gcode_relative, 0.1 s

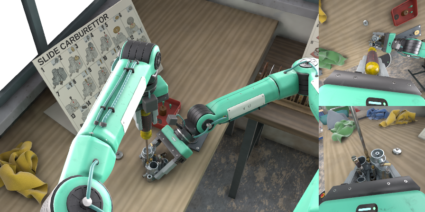R 560 -60 20, 28 84 -47, 95 -32 0, 75. L 558 -46 250, -7 3 -100, -42 -91 0, 31. Base. Camera 139 433 1053, 40 -51 -76, -79 -61 -1

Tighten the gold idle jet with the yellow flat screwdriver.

T1 G91 G1 X0.0 Y0.0 Z0.0 A0.0 B0.0 C0.0 S65.2
T2 G91 G1 X0.5 Y1.5 Z0.0 A0.0 B0.0 C0.0 S0.0
